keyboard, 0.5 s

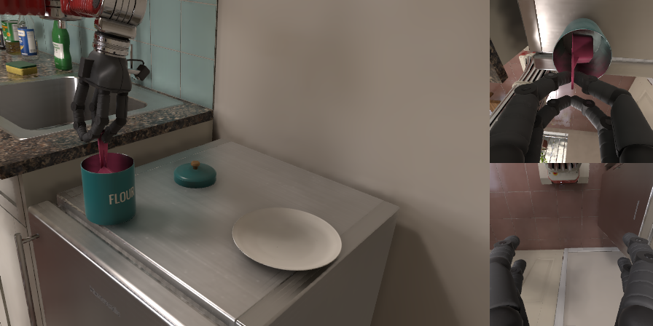R -417 124 323, 0 100 0, 65 0 76, 126, tips 18 -74 147, 18 74 147, -18 74 147, -18 -74 147. L -253 290 725, -21 97 -12, 76 8 -64, 0, tips 18 8 146, 18 -6 146, -18 -5 146, -18 5 146. Camera 457, 3 41 91, 100 -7 0

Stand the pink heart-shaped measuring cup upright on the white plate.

L> d22 r79 s4 i2 e8 j2
